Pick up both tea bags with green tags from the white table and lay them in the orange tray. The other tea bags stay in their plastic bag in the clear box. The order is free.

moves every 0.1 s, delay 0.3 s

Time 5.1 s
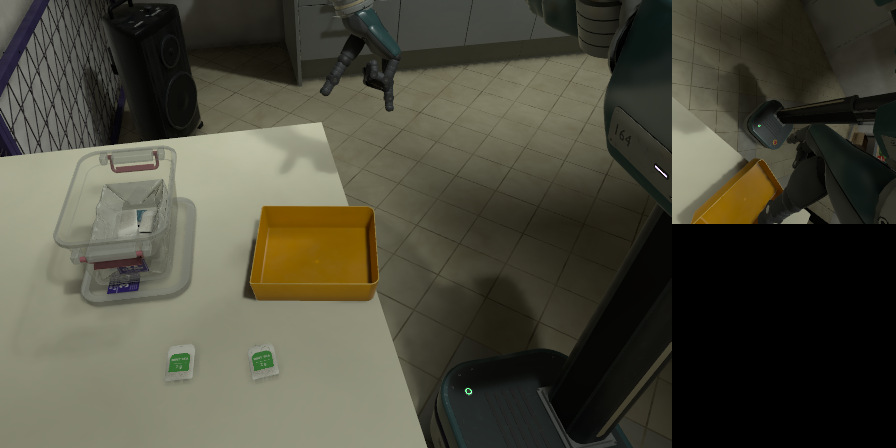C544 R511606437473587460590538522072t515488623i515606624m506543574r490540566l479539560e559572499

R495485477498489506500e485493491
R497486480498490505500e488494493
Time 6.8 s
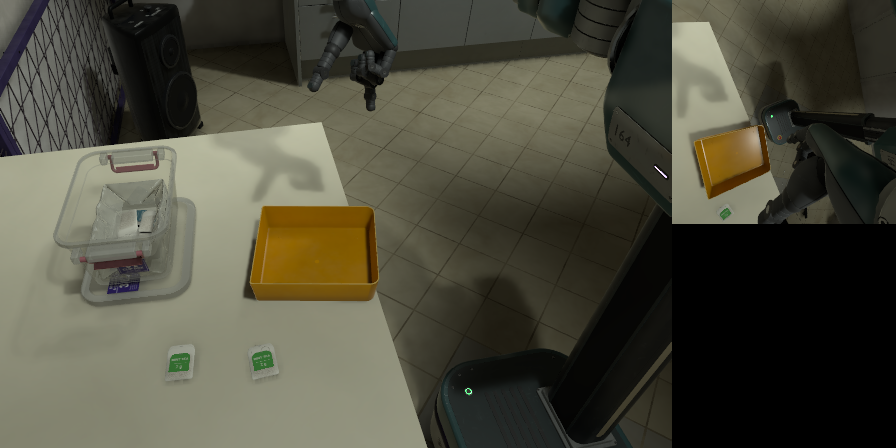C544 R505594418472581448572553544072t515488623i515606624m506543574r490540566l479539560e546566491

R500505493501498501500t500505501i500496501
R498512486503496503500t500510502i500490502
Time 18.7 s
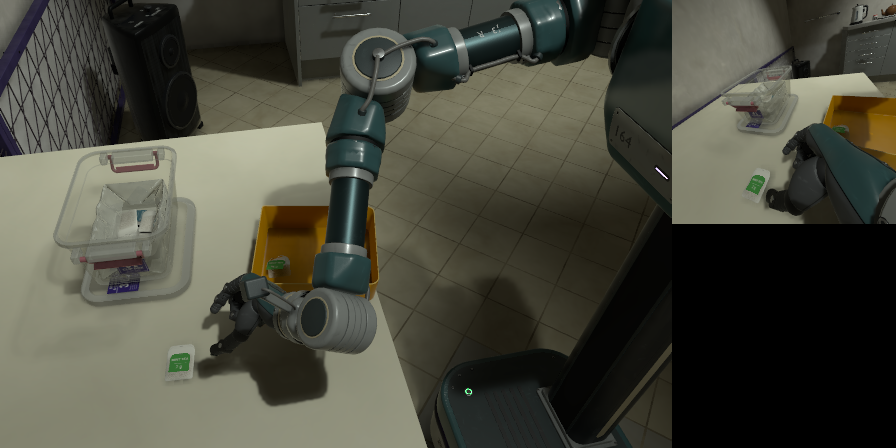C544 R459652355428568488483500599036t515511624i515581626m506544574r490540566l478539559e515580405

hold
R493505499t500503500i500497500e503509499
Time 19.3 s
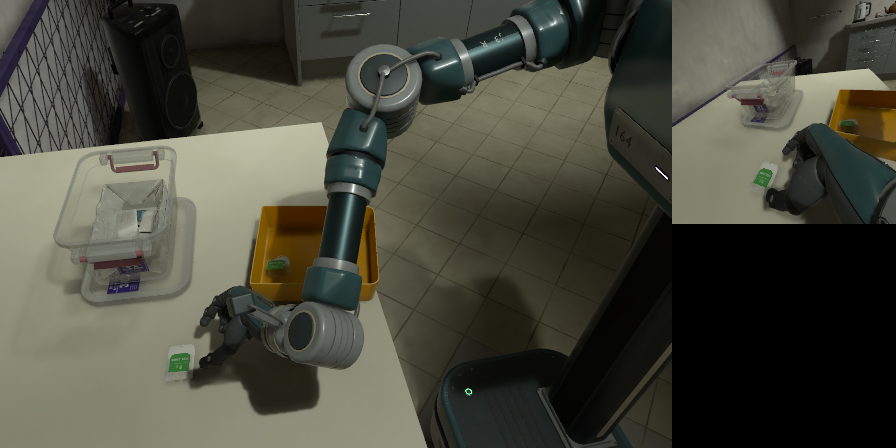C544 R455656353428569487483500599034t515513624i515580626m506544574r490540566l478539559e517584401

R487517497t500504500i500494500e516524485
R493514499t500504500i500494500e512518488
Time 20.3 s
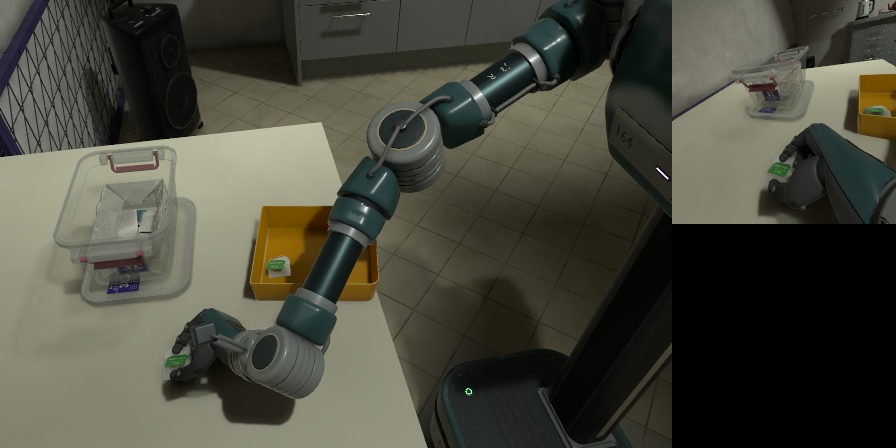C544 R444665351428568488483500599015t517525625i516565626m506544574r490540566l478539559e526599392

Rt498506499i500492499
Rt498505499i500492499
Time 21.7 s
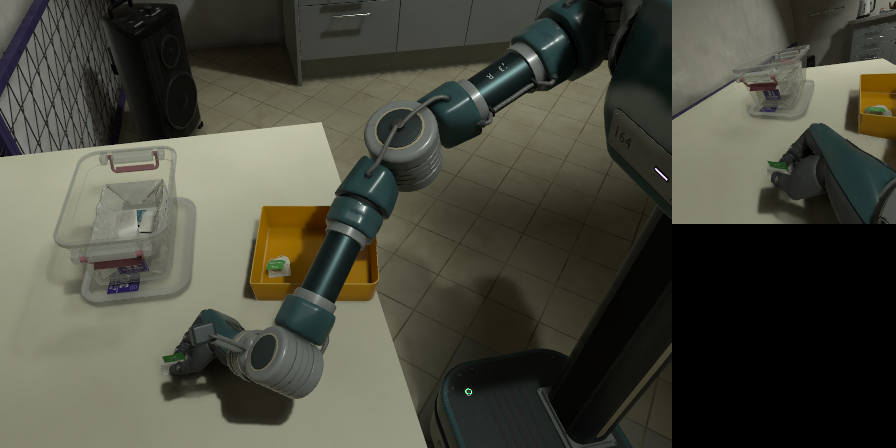C544 R444665351428568487483500599000t517535625i517552626m506544572r490540563l479539557e525599393

R502486501t499509498i501491497m500500497r500500497l500500498
R504477504t499506498i501493498m500500497r500501498l500501498
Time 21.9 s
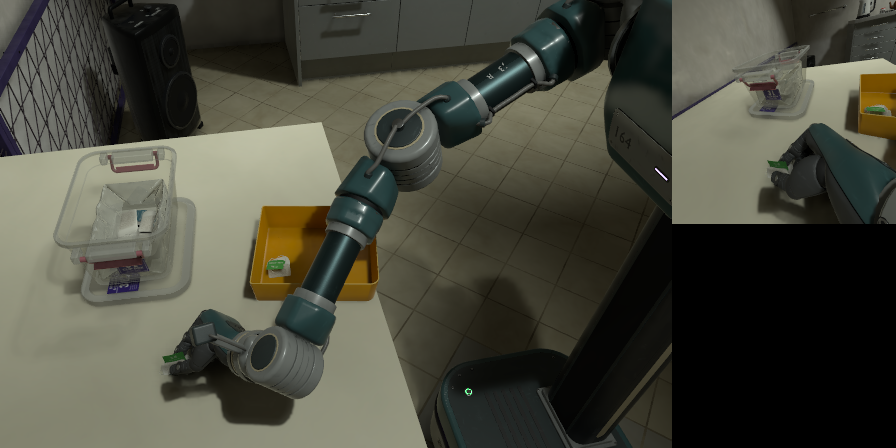C544 R444665351428568487483500599000t517535625i516552626m506544570r490540562l479539556e525599393

R507470509t499507498l499501499
R509469513m501500500r499502500l500501501e484477526
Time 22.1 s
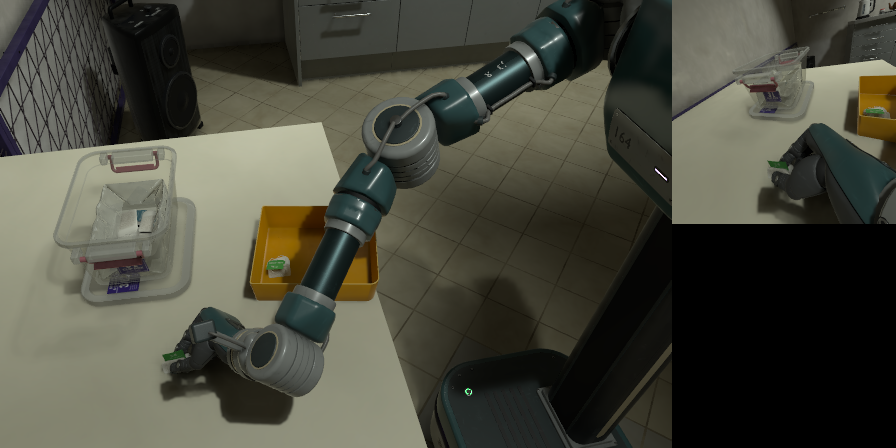C544 R444663351428568487483500599000t516535625i516552626m506544568r490540560l479540554e524598394

R510474514m500500501e486477521
R508484510t499508498i501492498
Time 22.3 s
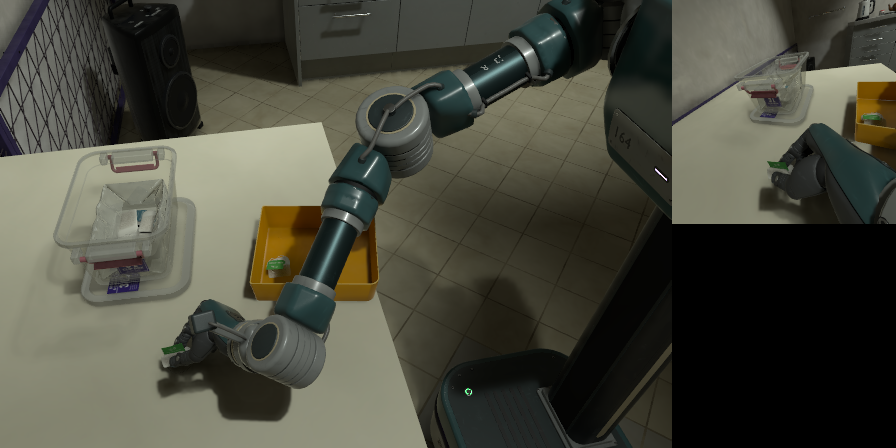C544 R445658352428568487483500599000t516534625i516552626m506544566r490540559l479540553e522596396

R505493505500501500500i501493498
Rt499507498
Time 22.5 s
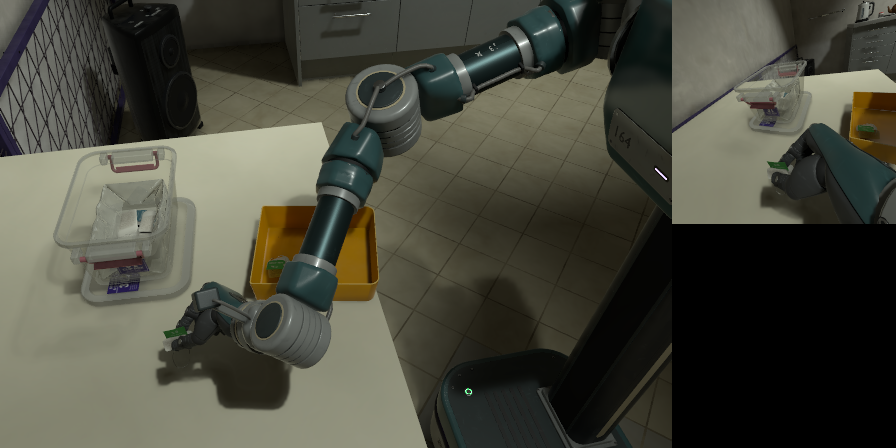C544 R447652355428568487483500599000t516534625i516552626m507544566r490541559l479541554e519591402

Rm500500501r500500501
Rl500499501
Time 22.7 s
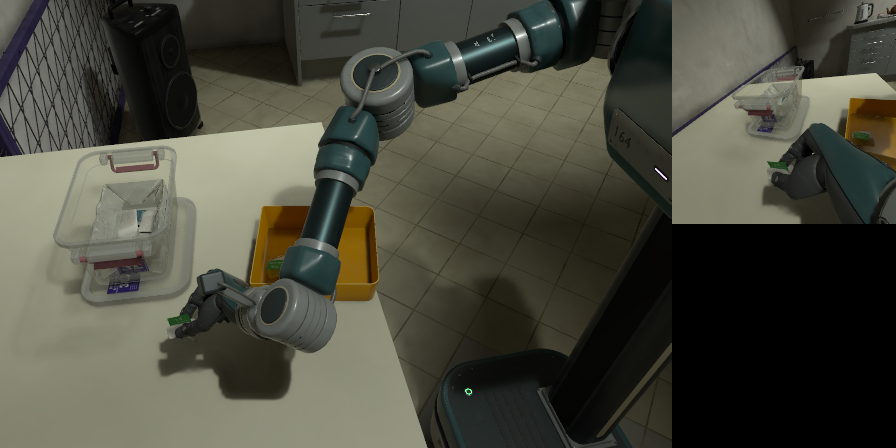C544 R448650357428568487483500599000t516534625i516552626m506544567r490542559l479541554e517587407

hold
hold
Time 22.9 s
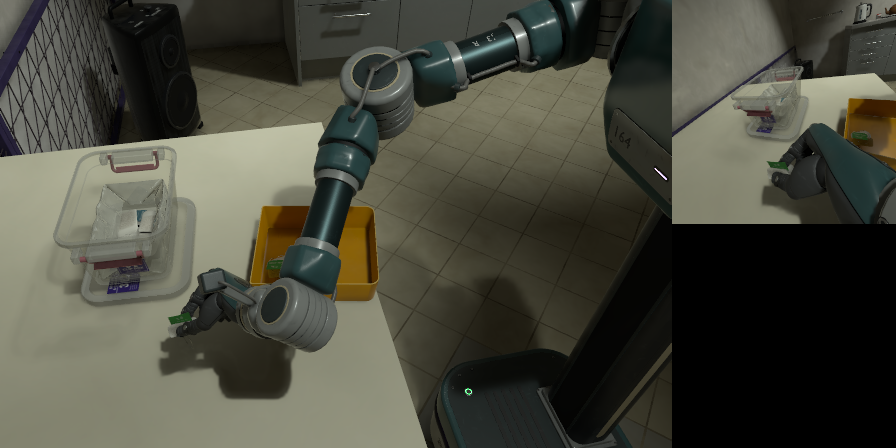C544 R448649357428568488484500599000t516534625i516552626m506544567r490542560l479541554e517587407

hold
hold
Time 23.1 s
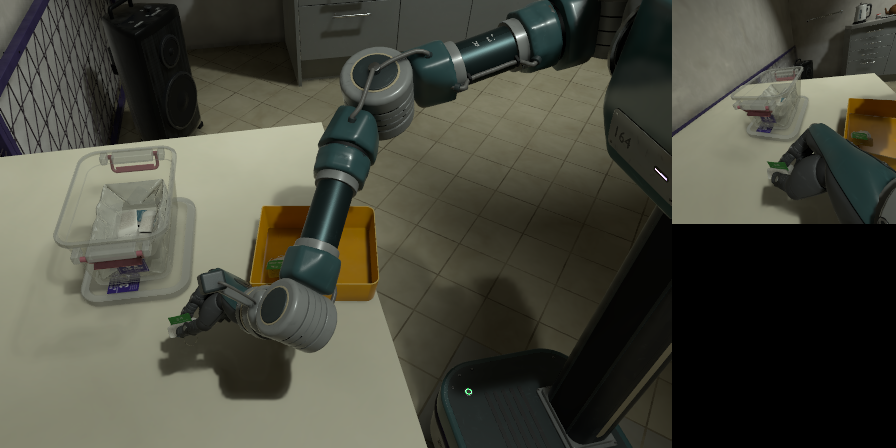C544 R448650357428568488484500599000t516534625i516552626m506544568r490542560l478540555e517587407

R506492507
R512484516
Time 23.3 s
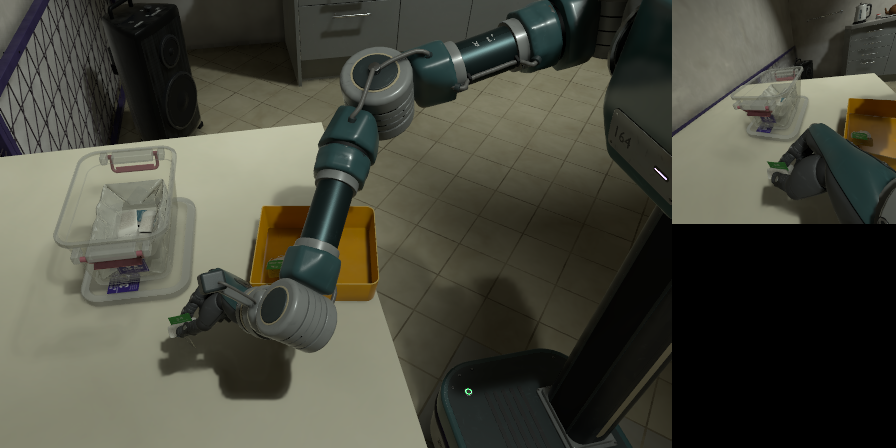C544 R448650357428568488484500599000t516534625i516552626m506544568r490542560l478540555e517587407

R519477528500501500500
R525477534e492474539
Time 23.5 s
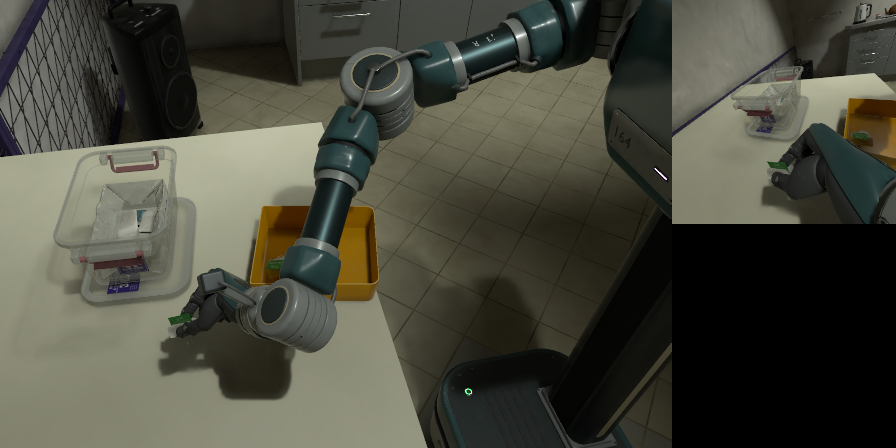C544 R449649357428569488483500599000t516534625i516552626m506544568r490542560l478540555e516587408

R529479540500501500500e493465539
R531484544t499508498i501492498e495460535
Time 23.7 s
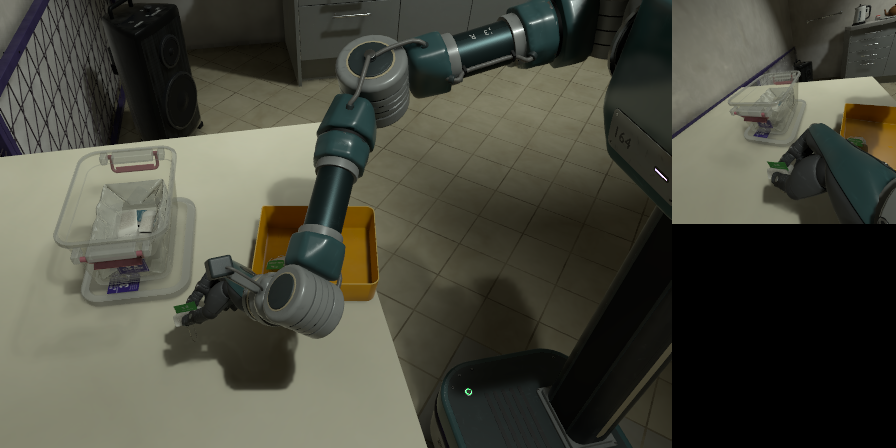C544 R452644363428568488484500599000t516534625i516552626m506544568r490542560l478540555e514583415

R533491546500502500500t500509497i502491497m500500499r500500499l501501499e499468536
R533497547t500510497m500500498r500500498
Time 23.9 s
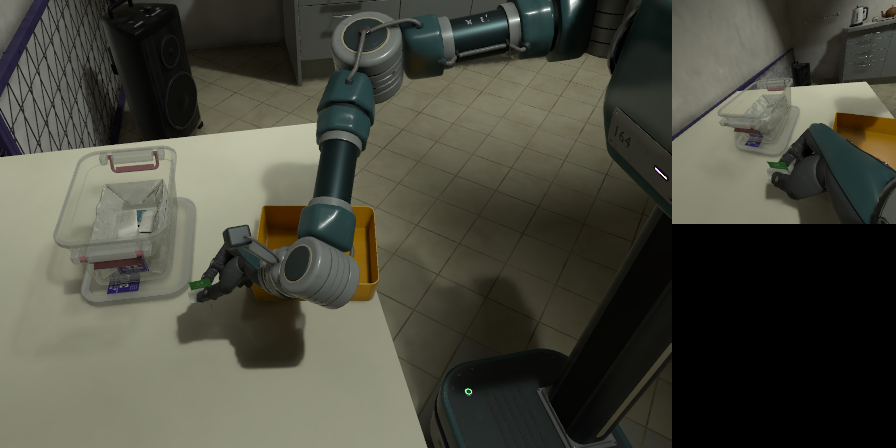C544 R456641369428568488484501599000t516534625i516552626m506544568r490542560l478540555e514581419

R532505546500502500500i502491497l500501498
R532515545501502500500t499512497i501491497m500501498r500501498
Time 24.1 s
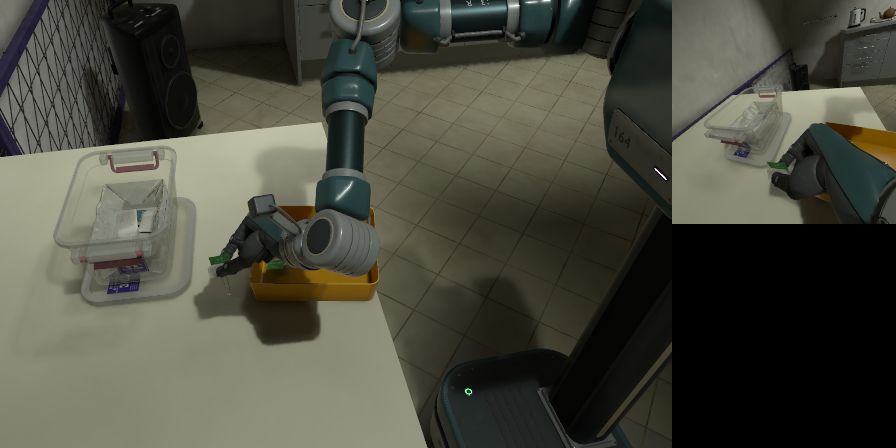C544 R464638380428568488485501599000t516534625i517551626m506544568r490542560l478540555e512569431

R529525541501502500500t499511497i500492497
R525534535t499509498i500494498m501500500
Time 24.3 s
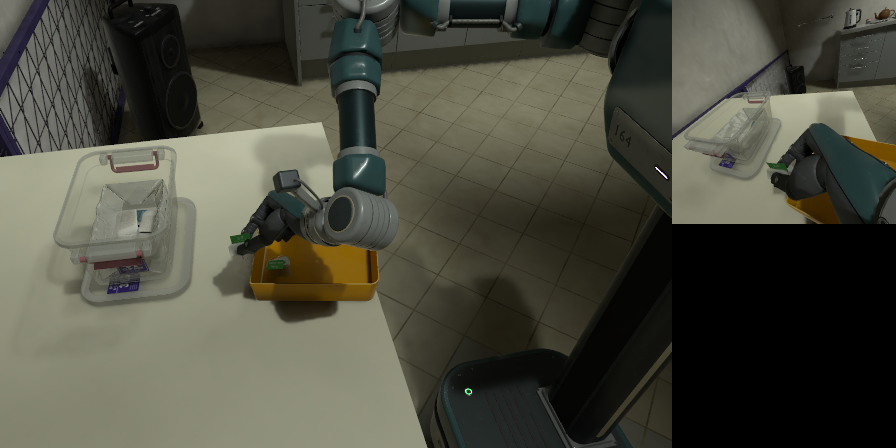C544 R469638387428568489485501599000t517533625i517551625m506544567r490542559l479541554e513568435

R518538525m500499502r500499501l501499501
R513537516500501500500r500499502
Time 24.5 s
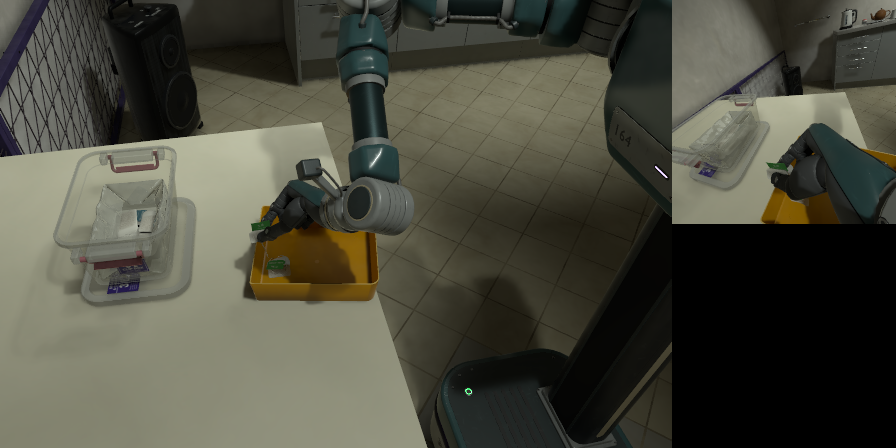C544 R476641396427568490487500599000t516533625i517551625m506544565r490542558l478541553e514568442

R508533508
R504527503m500500501l500500501
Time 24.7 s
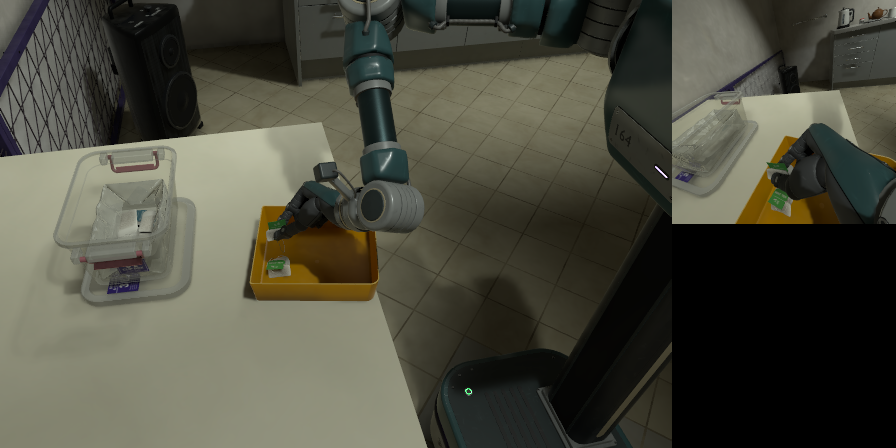C544 R480649403427568491487500599000t516533625i517551625m507544566r490542558l478541553e516572447

R502518500
R501511500
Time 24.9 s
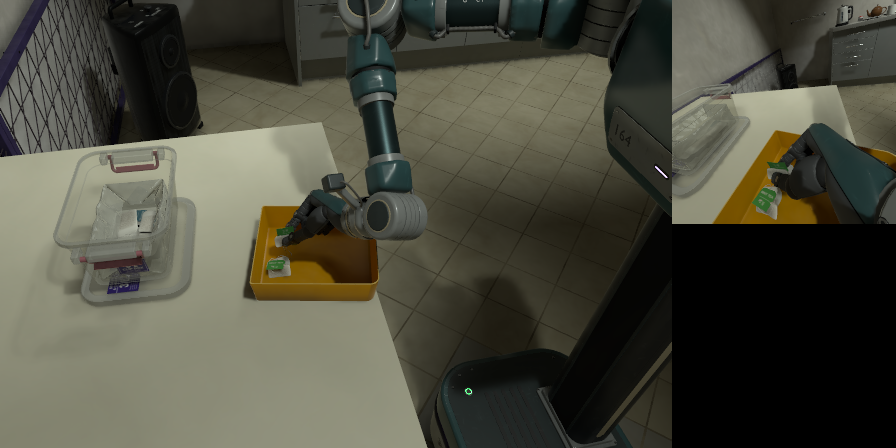C544 R482656406427568491488500599000t516534625i517552626m506544567r490541559l479540554e517576449

R501505500
hold
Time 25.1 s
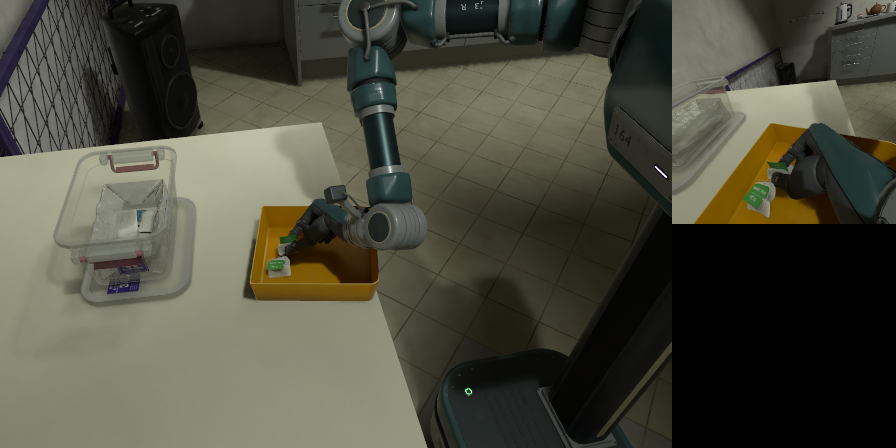C544 R483662407427568491488500599000t516534625i517552626m506544568r490542560l478540554e517581447

hold
hold
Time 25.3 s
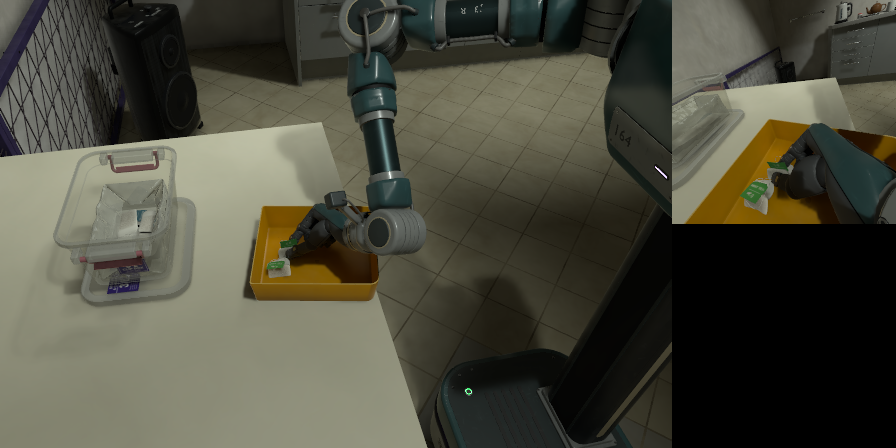C544 R483663407427568491488500599000t516534625i517552626m506544568r490542560l478540554e517582447

hold
hold
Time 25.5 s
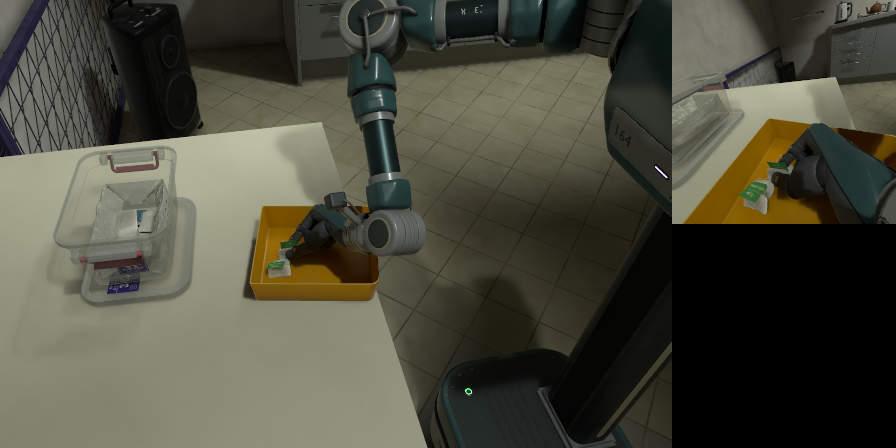C544 R483663407427568491488500599000t516534625i517552626m506544568r490542560l478540554e517582447

R501499500t500506498i501496498m500500501r500500501l501500501
R501498500t499496499i499508501m500500503r500500502l501499502
R501497500t499484500i498523501m500500505r500501503l501499504
R501496499t499482499i498528500m500500505r500501503l500499504
R502492499i499522498r500500502l500500502
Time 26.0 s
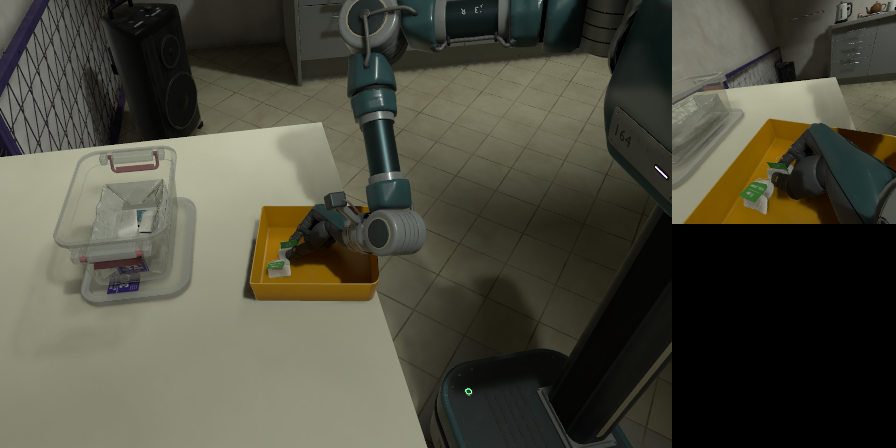C544 R483663407427568491488501599000t516533625i517551626m506544568r490542561l479540555e517582447

R503487500i500510498l500500501
R506479501r500499501
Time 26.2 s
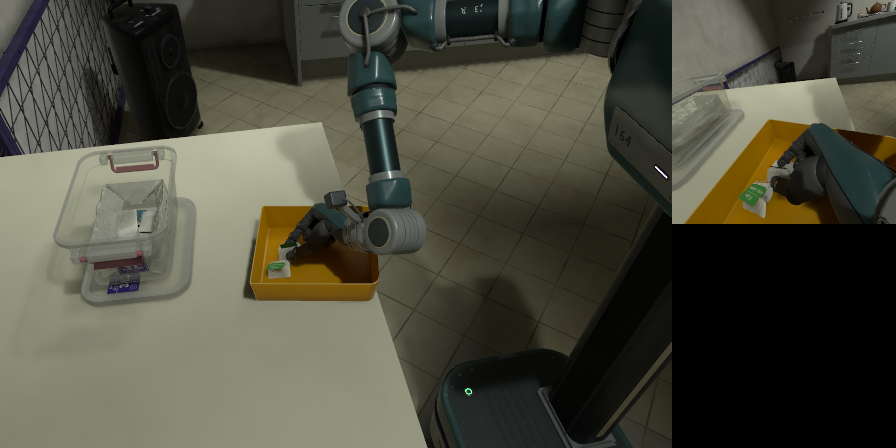C544 R483663407427568491488500599020t515521625i515570627m506544573r490542563l479539558e517582447

R511473501
R517465501r500499501
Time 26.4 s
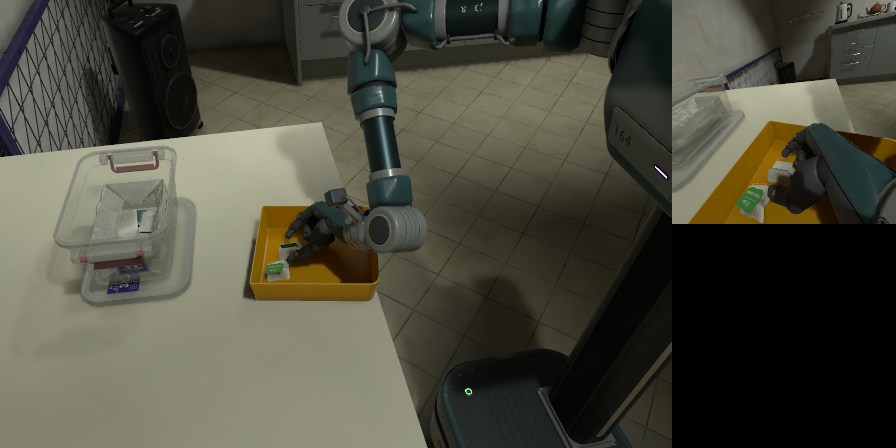C544 R483661407427568491488500599030t515516624i515578626m506544574r490542564l479539559e517581447

R522461502r500499501
R525460502e502479511
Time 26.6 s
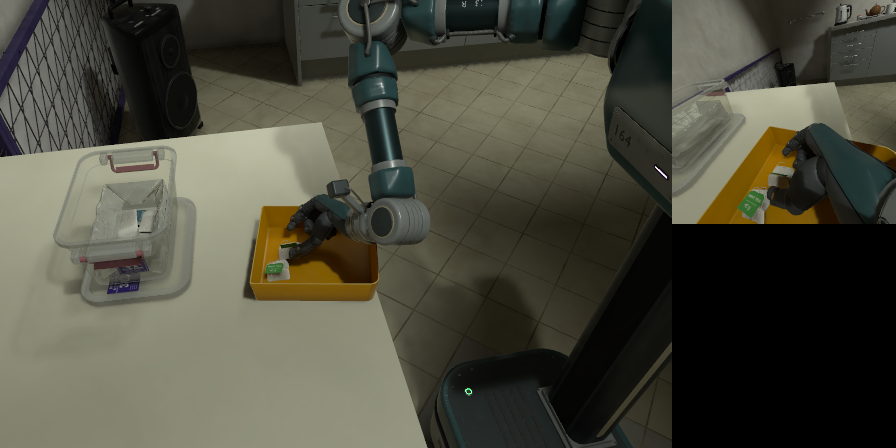C544 R484657407427568491488500599032t515515624i515579625m506544574r490541564l479539559e517579449

R525462503e500473504
R523467502
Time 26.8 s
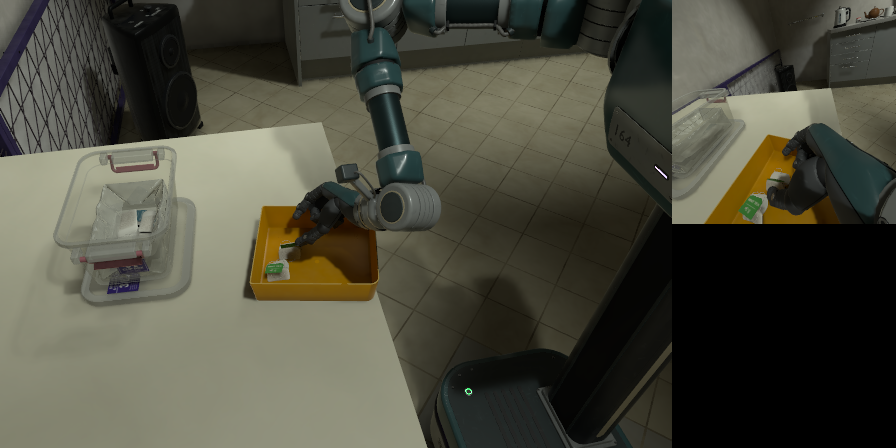C544 R488649408428568491488501599032t515514624i515579625m506544574r490541565l479539559e517576451

R520473502e499472497
R516479502e499473494
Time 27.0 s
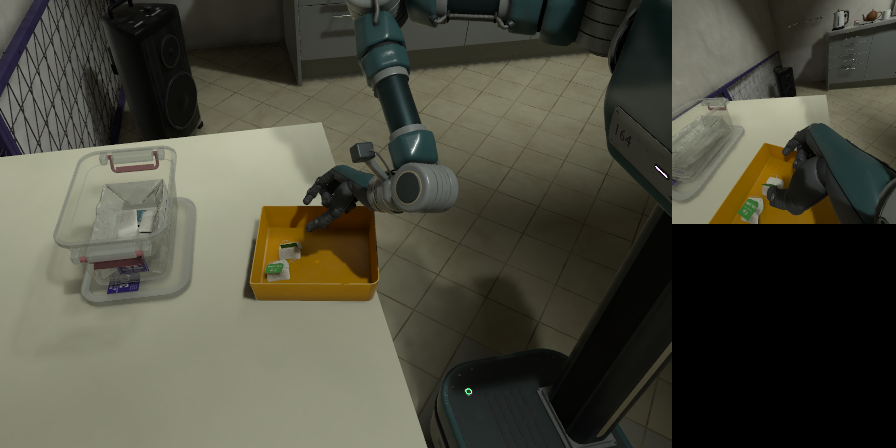C544 R493641408427568491488501599032t515514624i515579625m506544574r490540566l479539559e518571454

R512484501e499479496
R508492500
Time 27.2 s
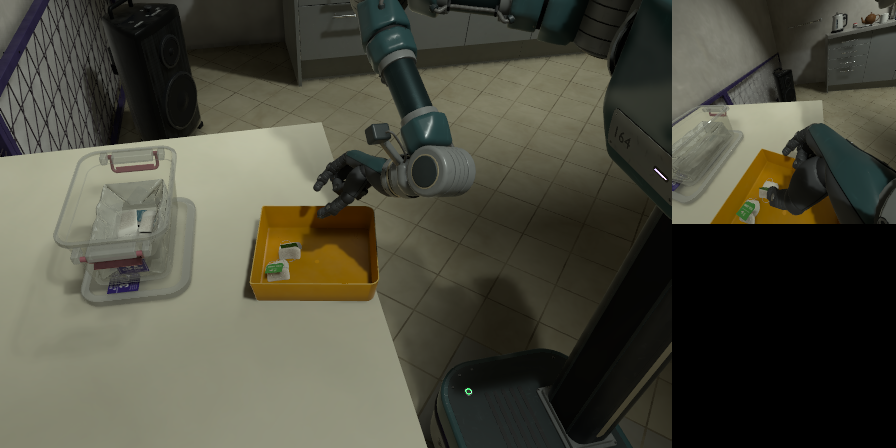C544 R497635409428568491488501599032t515514624i515579625m506544574r490540566l479539559e518566454

hold
hold
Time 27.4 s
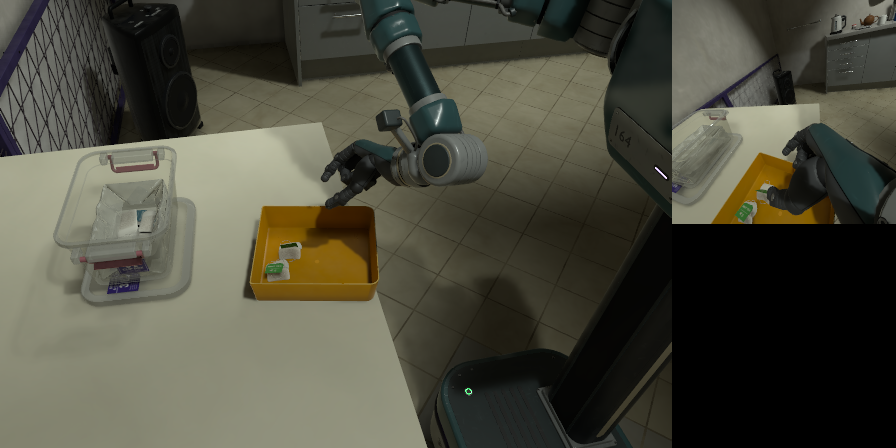C544 R501630409427568491488500599032t515514624i515579625m506544574r490540566l479539559e517559452

hold
hold
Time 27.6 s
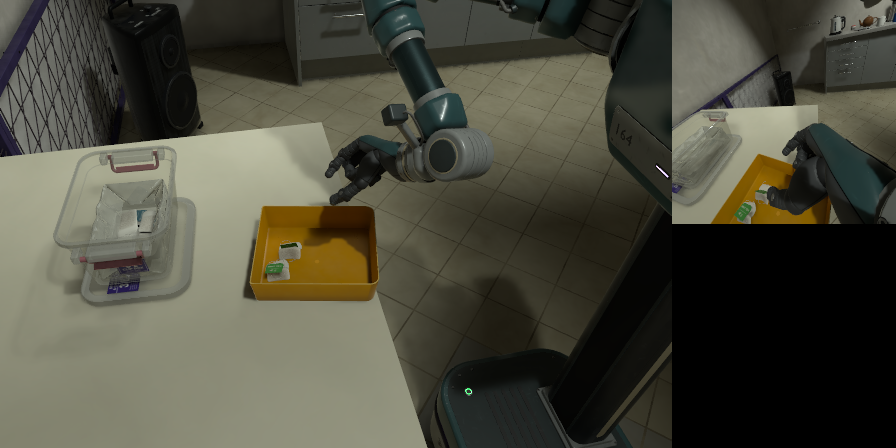C544 R501630410427568491488500599032t515514624i515579625m506544574r490540566l479539559e517558452

hold
hold
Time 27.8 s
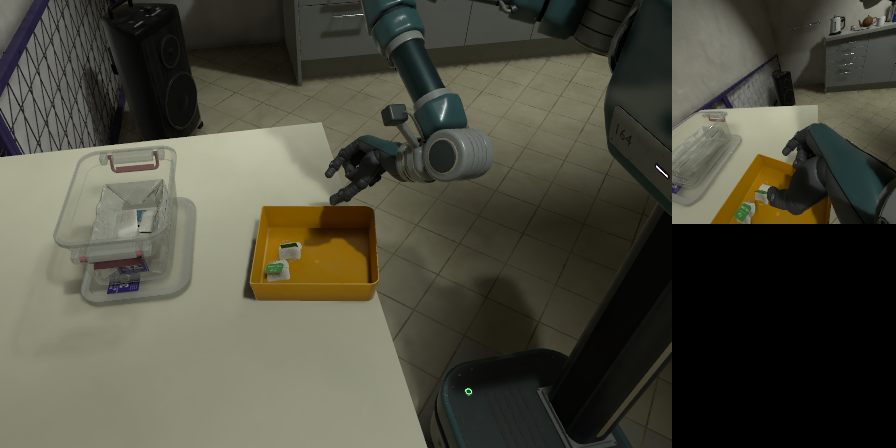C544 R501630410427568491488500599032t515514624i515579625m506544574r490540566l479539559e517558452

hold
hold
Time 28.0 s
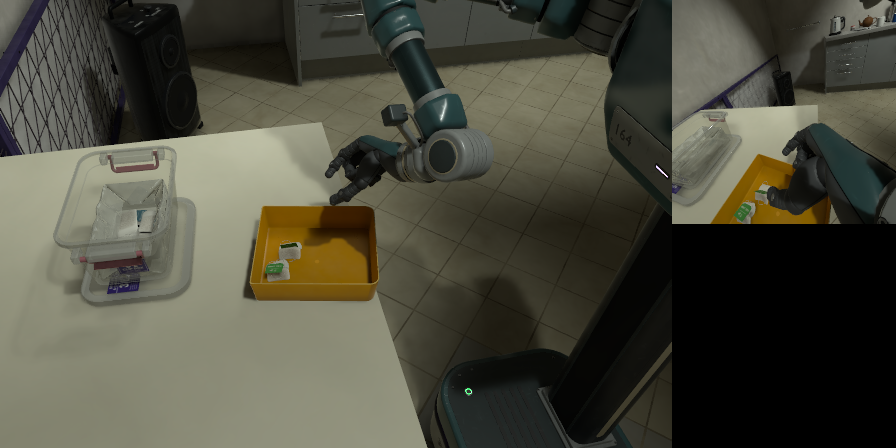C544 R501630410427568491488500599032t515514624i515579625m506544574r490540566l479539559e517559452

hold
hold
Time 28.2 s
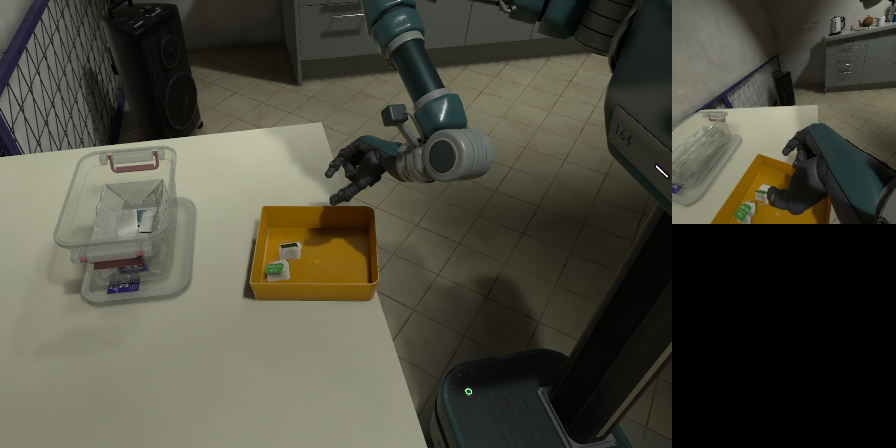C544 R501630410427568491488500599032t515514624i515579625m506544574r490540566l479539559e517559452

hold
hold
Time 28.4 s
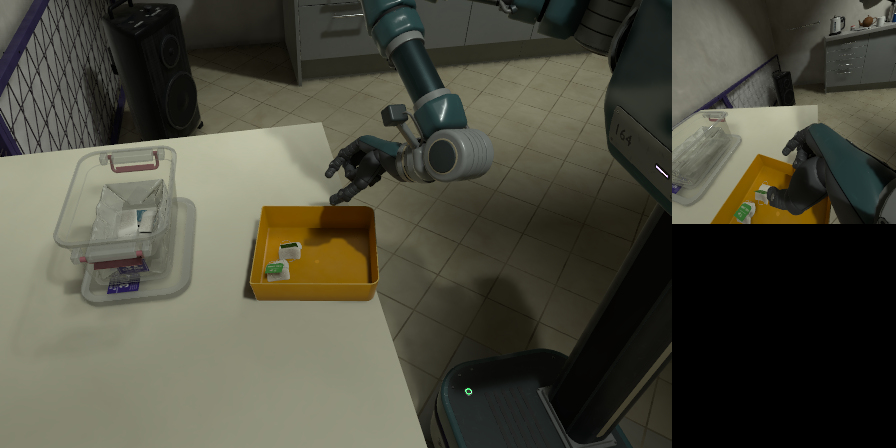C544 R501630410427568491488500599032t515514624i515579625m506544574r490540566l479539559e517559452

done
